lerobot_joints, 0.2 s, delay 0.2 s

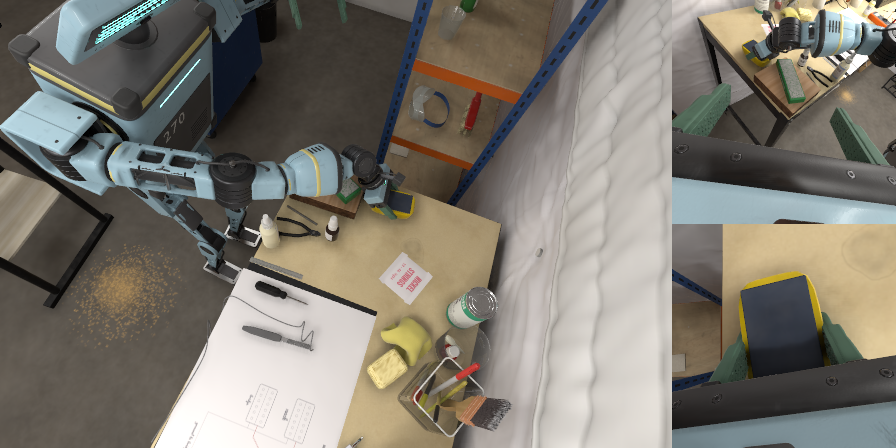R joints 100 -10 -103 38 -113 52 53, 702 55 21, 61 9 -79, 14 -99 0, 68. L joints 35 73 26 130 -67 76 1, 359 303 327, 56 -67 -49, -75 -66 4, 110. Torso joints 488. Camera 682 -500 936, -11 42 -90, 93 37 6
{"right_j1.pos": 100.2, "right_j2.pos": -9.7, "right_j3.pos": -102.9, "right_j4.pos": 38.4, "right_j5.pos": -113.3, "right_j6.pos": 52.1, "right_j7.pos": 52.8, "right_grip.pos": 62, "left_j1.pos": 35.1, "left_j2.pos": 73.0, "left_j3.pos": 26.1, "left_j4.pos": 129.6, "left_j5.pos": -67.3, "left_j6.pos": 75.8, "left_j7.pos": 0.8, "left_grip.pos": 100, "t1.pos": 488.4}

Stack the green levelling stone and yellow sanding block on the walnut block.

{"right_j1.pos": 105.4, "right_j2.pos": -7.9, "right_j3.pos": -101.7, "right_j4.pos": 44.3, "right_j5.pos": -112.4, "right_j6.pos": 58.4, "right_j7.pos": 56.8, "right_grip.pos": 58, "left_j1.pos": 35.1, "left_j2.pos": 72.9, "left_j3.pos": 26.3, "left_j4.pos": 129.7, "left_j5.pos": -67.3, "left_j6.pos": 75.9, "left_j7.pos": 0.8, "left_grip.pos": 100, "t1.pos": 488.4}
